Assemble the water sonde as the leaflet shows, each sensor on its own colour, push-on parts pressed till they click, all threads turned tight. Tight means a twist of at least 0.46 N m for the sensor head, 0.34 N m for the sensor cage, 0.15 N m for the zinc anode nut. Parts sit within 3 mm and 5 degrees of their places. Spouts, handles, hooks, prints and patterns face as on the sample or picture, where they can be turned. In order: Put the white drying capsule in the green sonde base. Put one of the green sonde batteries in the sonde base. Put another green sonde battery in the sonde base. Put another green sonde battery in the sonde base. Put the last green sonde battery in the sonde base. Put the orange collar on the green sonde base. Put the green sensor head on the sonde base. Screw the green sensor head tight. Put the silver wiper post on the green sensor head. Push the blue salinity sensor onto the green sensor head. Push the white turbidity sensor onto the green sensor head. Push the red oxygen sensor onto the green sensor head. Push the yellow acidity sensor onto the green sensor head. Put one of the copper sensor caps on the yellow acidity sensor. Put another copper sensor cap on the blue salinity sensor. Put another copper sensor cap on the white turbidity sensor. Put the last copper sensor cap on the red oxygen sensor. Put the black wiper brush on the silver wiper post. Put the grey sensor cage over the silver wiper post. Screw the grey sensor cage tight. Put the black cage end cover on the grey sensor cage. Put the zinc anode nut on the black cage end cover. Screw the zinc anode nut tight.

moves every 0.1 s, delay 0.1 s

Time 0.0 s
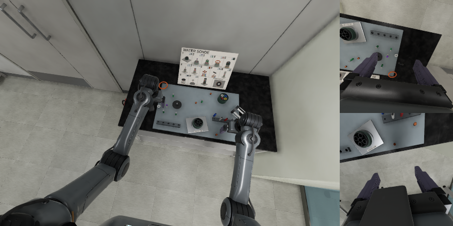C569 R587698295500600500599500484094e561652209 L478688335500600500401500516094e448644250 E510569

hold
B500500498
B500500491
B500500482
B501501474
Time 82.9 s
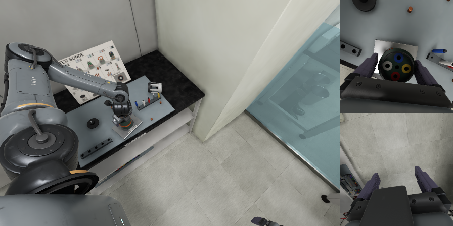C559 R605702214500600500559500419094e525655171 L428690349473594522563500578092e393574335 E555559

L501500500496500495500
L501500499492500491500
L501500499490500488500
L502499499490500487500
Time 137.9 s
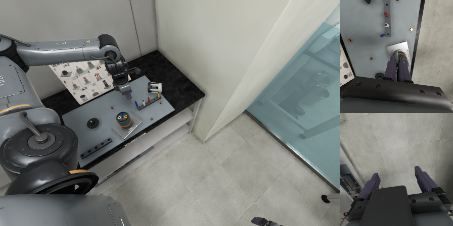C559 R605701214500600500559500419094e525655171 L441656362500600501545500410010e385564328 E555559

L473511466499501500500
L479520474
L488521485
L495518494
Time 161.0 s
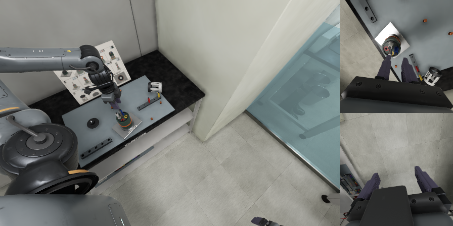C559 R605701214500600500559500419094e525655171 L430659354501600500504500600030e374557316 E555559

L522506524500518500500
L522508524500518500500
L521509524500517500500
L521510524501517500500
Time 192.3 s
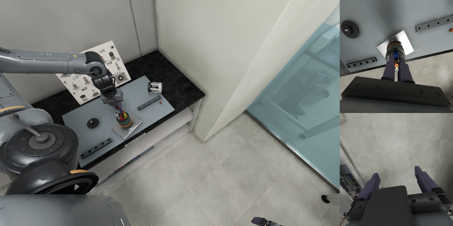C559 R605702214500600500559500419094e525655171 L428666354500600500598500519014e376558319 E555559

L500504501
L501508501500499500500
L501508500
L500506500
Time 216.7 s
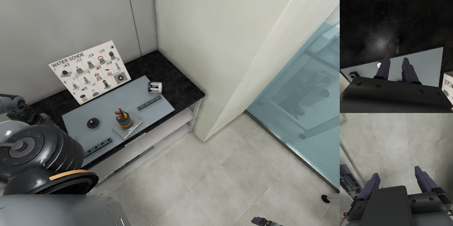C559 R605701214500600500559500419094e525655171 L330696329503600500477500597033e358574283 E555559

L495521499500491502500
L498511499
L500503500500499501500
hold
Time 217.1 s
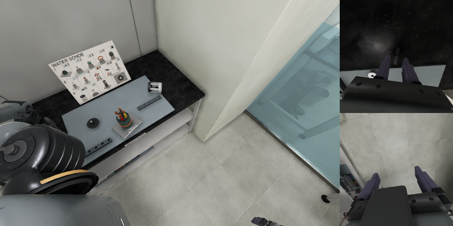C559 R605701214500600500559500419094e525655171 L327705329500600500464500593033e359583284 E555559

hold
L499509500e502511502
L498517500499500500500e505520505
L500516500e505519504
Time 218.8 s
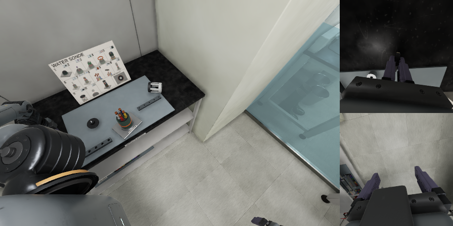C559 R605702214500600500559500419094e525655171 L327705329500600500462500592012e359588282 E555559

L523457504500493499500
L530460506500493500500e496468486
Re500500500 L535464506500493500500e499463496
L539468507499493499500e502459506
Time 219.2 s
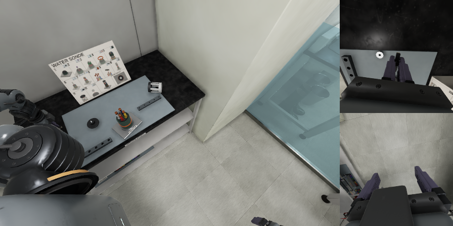C559 R605701214500600500559500419094e525655171 L338686331499600500453499588012e356573274 E555559

L542471508499492499500e505459511
L544474508500492499500e508460514
L545476507500493499500e510464516
L546479507500493499500e507477510
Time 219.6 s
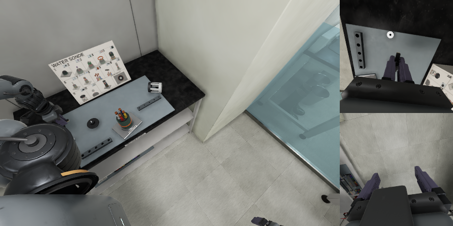C559 R605701214500600500559500419094e525655171 L356673334499600500443500582012e358555278 E555559

L546480508500493499500
L546481508500493500500
L547483508500493500500
L548485508499493500500
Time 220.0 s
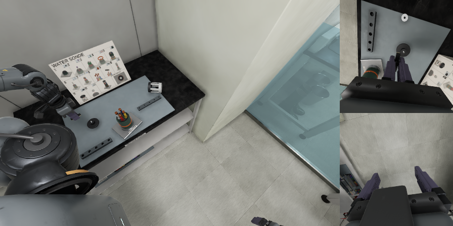C559 R605702214500600500559500419094e525655171 L377664338500600500434500575012e361548282 E555559

L548487508499493499500e503506517
L548488509500492499500e504508519
L549490509500492500500e506509525
L549492509500493500500
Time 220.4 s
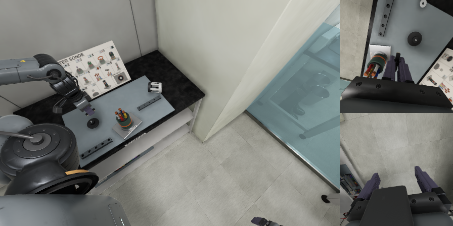C559 R605702214500600500559500419094e525654171 L399658342500600500426500567012e362549289 E555559

L550494509500493500500
L549498508500493500500
L543503508500494500500
L535507506500495500500
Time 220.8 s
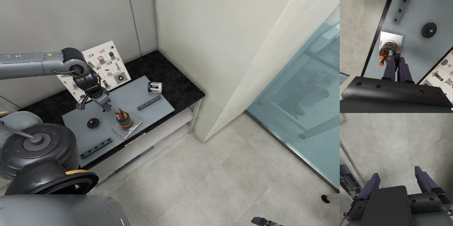C559 R605702214500600500559500419094e525655171 L420657346500600500419500559012e367554304 E555559

L523511504500496499500
L513513502500497499500
L505509501500498500500
hold
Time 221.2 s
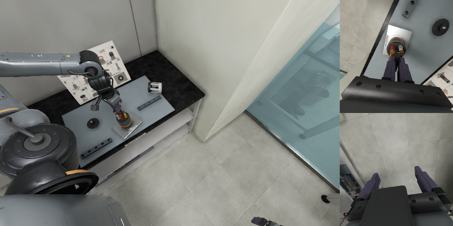C559 R605702214500600500559500419094e525655171 L430662347500600500416500554012e373558314 E555559

hold
hold
L499504500
L499508500500501500500
L500508500e501505502
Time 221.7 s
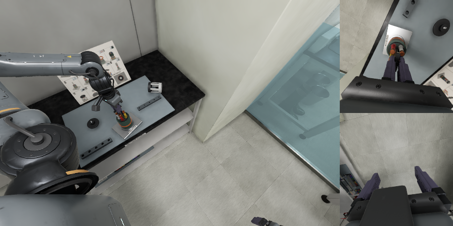C559 R605702214500600500559500419094e525655171 L429662348500600500416500554012e373559315 E555559

L500506500
L500505500
L500505501
hold
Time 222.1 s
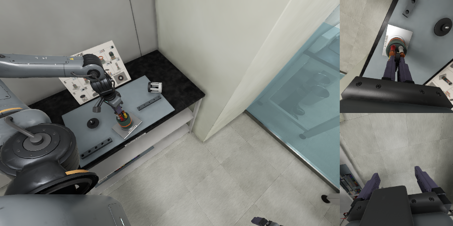C559 R605701214500600500559500419094e525655171 L429665348500600500416500555012e374560316 E555559

hold
hold
hold
L499502500
L499505500
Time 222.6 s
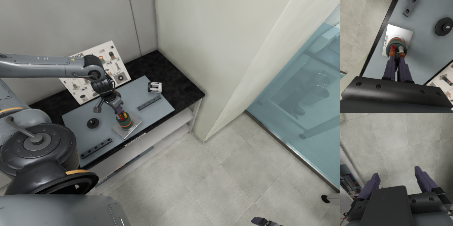C559 R605701214500600500559500419094e525655171 L429666348500600500416500555012e374560316 E555559

L499510500
L499514500
L499515499
hold
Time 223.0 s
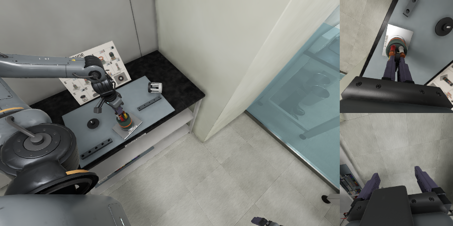C559 R605702215500600500559500419094e525655171 L430667348501600499416501555012e374560316 E555559

hold
L499507499
L499501500501500500514
L499500500
hold
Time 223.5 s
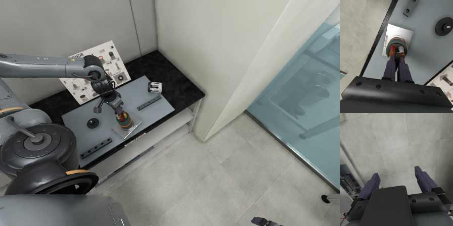C559 R605701214500600500559500419094e525655171 L430666348501600500416501555012e374560316 E555559

hold
hold
hold
L500498500
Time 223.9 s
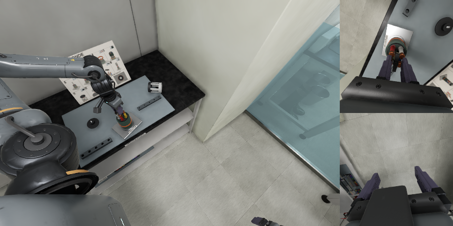C559 R605701214500600500559500419094e525655171 L429666348500600500416500555026e374560316 E555559

L500488500
L500478500
L500477500
L500482500
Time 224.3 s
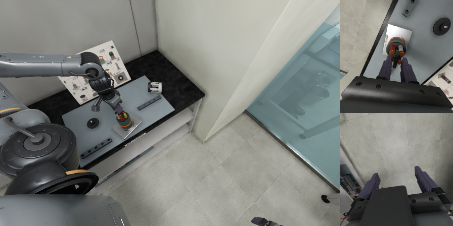C559 R605701214500600500559500419094e525655171 L429661348501600500416500555026e373558314 E555559

L500490500
hold
hold
hold
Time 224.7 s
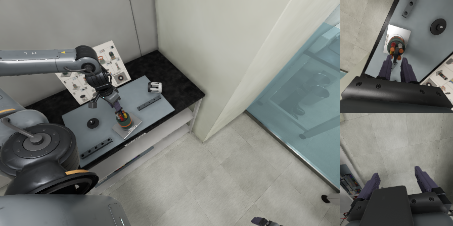C559 R605701214500600500559500419094e525655171 L429656348501600500416500555026e372557312 E555559

B504500502
B516499508
B531498516
L504500503500500500500 B544498523
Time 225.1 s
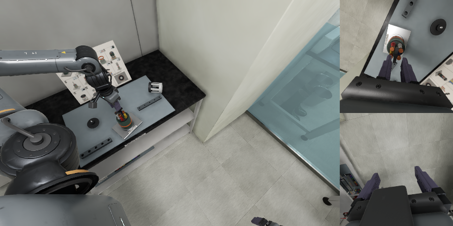C560 R604702214500600500559500419094e524654170 L429656347500600500416500555026e371557313 E555559

B552498527
B553498528
B548498525
L499500499 B539498520
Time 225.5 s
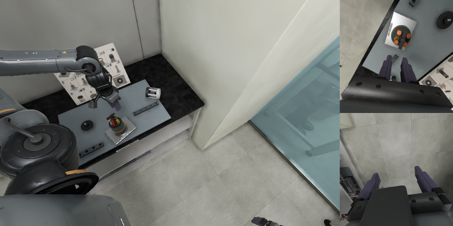C559 R605701215500600500559500419094e522655169 L429656348500600500416500555026e371558312 E555559

B525498513
hold
hold
hold
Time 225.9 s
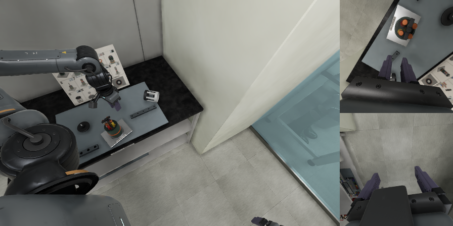C559 R605701215500600500559500419094e525655171 L430656348500600500416500555026e372558313 E555559

hold
hold
hold
hold
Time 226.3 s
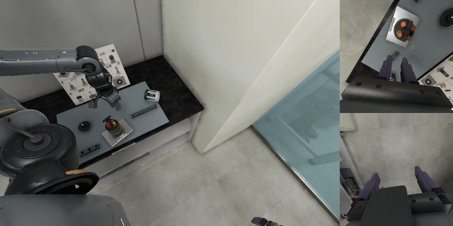C559 R605701214500600500559500419094e525655171 L429656348500600500416500555026e372558313 E555559

hold
hold
E511500
E535500
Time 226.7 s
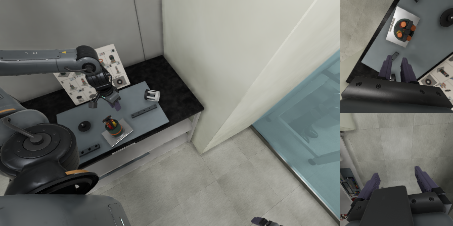C559 R605701214500600500558500419094e525655171 L430656348500600500416500555026e372558313 E555559

E564501
E582502
E578502
E554502
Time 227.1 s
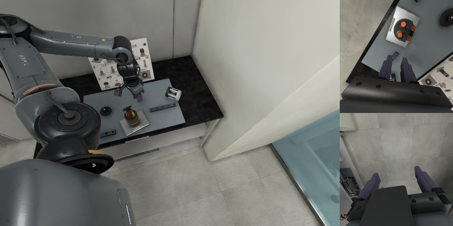C560 R596701187500600500535500406094e508654167 L463656363500600500434500575026e398557344 E570560

hold
hold
hold
hold
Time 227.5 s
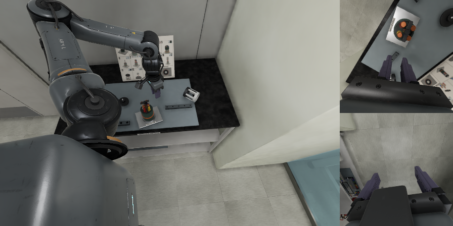C560 R589701175500600500522500402094e499654167 L481656367500600500445500583026e415557358 E578560

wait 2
L507511500498504501540
L514523500495508502540
L521532501494511504540
L524536501494514505540
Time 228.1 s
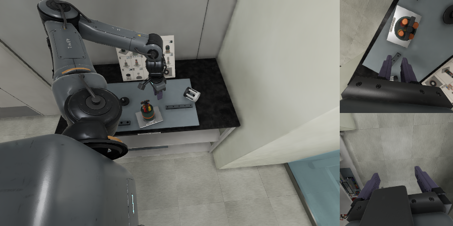C560 R589701175500600500521500402094e499654167 L485663367498600495452503588026e425562363 E578560

L525536501495516505540
L524533502496516505540
L523529504498516506538
L522526506500517506500
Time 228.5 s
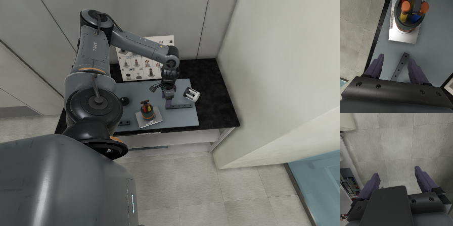C560 R589701175500600500521500402094e499654167 L495677368489599489471507595071e440570369 E578560

L523522508501517506500
L523518511502516506500
L525513514503516505500
L525510517504516505500
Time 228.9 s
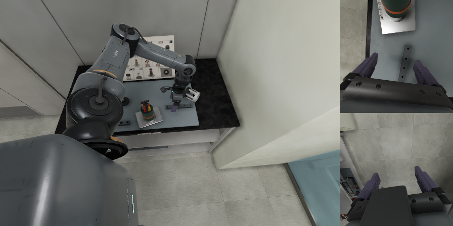C560 R589701175500600500521500402094e499654167 L505687371477597494496505600094e459581370 E578560

L526506519505516506500e541511493
L528503520506516506500e543504491
L531499523507515505500e542499489
L531496524508515504500e542496488
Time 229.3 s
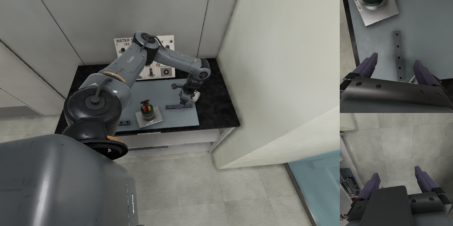C560 R589701175500600500521500402094e499654167 L517690380469595507521500598094e477586367 E578560

L534494526509515504500e544493485
L536493526509514504500e543495482
L536492524510513503500e538499481
L532494521509512503500
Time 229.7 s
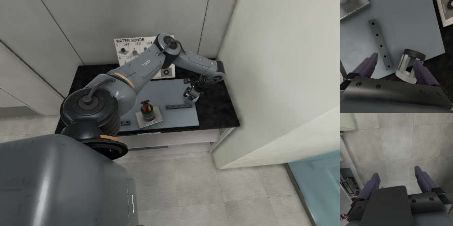C560 R589701175500600500521500402094e499654167 L532688391466591526542490590094e497584361 E578560

L526497517507509502500
L519499511506506501500
L510500505503503501500
hold
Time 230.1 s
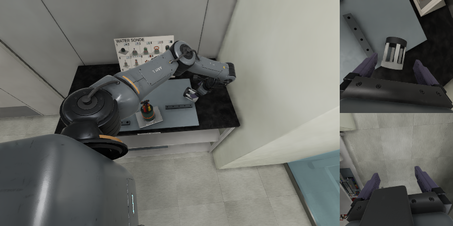C560 R589701175500600500521500402094e499654167 L544686399468586540555482582094e508586353 E578560

L499500501
hold
hold
hold
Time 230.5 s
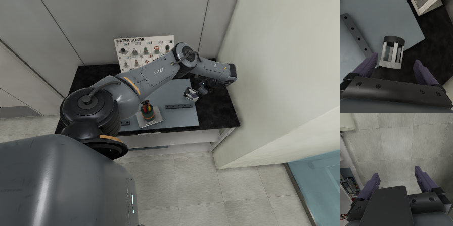C560 R589701175500600500521500402094e499654167 L544686399468585541556482581094e509587352 E578560

L500508499501501499500
L500517499
L499524499
L500527499
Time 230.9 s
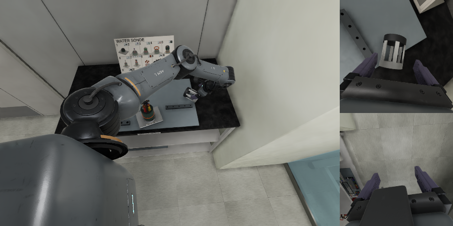C560 R589701175500600500521500402094e499654167 L544691399468585542556481581094e509589351 E578560

L500525499
L500520499
L500513500
L501508501500500500460
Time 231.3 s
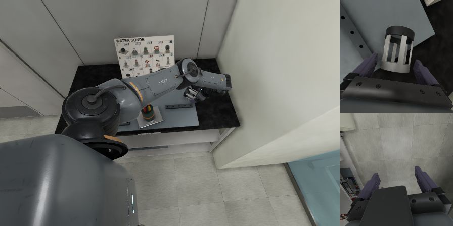C560 R589701175500600500521500402094e499654167 L544701399469585542556481581094e513597346 E578560

L501505500500500500460
L500503500500500500460
hold
L500500500500500500460
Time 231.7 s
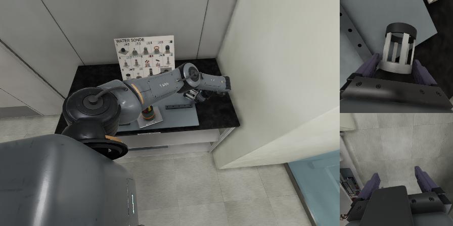C560 R589701175500600500521500402094e499654167 L544703399468585542556481581080e514600343 E578560

L500500500500500500460
L500500500500500500490
L500500500500500500490
L500500500500500500490
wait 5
L500487499499501498500
L499473499497502496500
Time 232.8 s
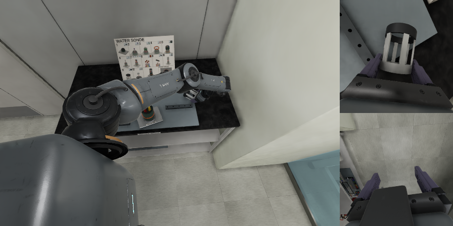C560 R589701175500600500521500402094e499654167 L544702399469585542556481580074e514600343 E578560

L496463500493503492500
L493460496490504488500
L488460492489505486500
L482461489489505486500
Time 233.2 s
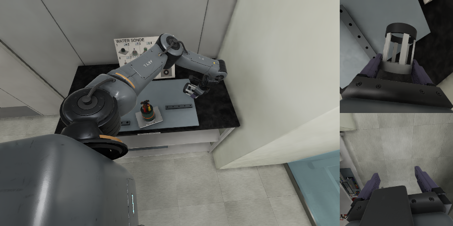C560 R589701175500600500521500402094e499654167 L542686397484593534558481579074e497584361 E578560

L478464487488505487500
L475466487487505487500
L473467486487505487500
L470469485487505487500
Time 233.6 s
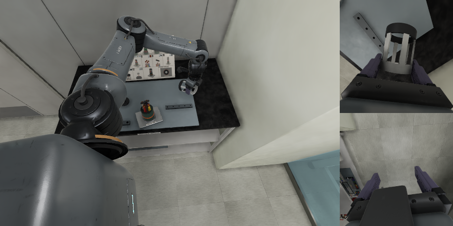C560 R589701175500600500521500402094e499654167 L532670391506598517560483578074e465574371 E578560

L468472484487505487500
L467473484487506487500
L466474483487506488500
L465476483486505488500
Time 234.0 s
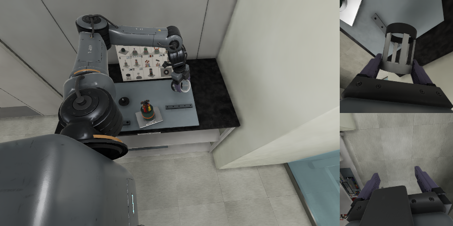C560 R589701175500600500521500402094e499654167 L518658384526597497564485576074e435572368 E578560

L464477483486505488500e449504478
L463478482486505489500e455506476
L462480482485506489500e462505475
L461481482485506489500
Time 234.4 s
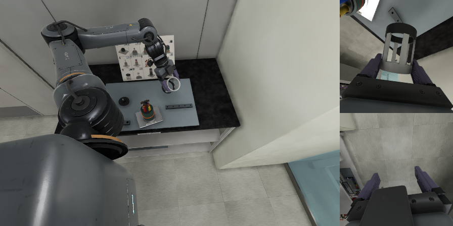C560 R589701175500600500521500402094e499655167 L502648376541588476567489573074e413573357 E578560

L460483482485505490500
L459484481485505490500
L459486482485506490500e483483484
L459489482485506491500e489479489
